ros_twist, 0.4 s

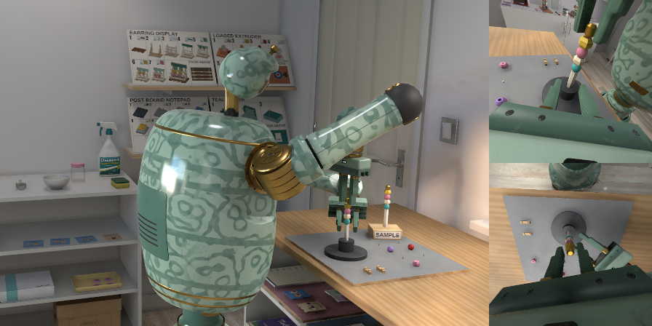R 402 -91 169, 0 1 -100, -10 99 1, 25. L 426 -69 79, -59 -73 -34, -78 63 0, 34. Base. Camera -724 -1394 590, 51 84 -19, 86 -51 3

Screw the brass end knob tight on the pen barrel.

right_twist: {linear: {x: 0.001, y: -0.003, z: 0.001}, angular: {x: 0.00, y: -0.01, z: 2.02}}
right_gripper: {position: 0.025}
left_twist: {linear: {x: -0.034, y: -0.044, z: -0.018}, angular: {x: 0.00, y: 0.00, z: 0.00}}
left_gripper: {position: 0.034}
cmd_vel: {linear: {x: 0.000, y: 0.000}, angular: {z: 0.000}}
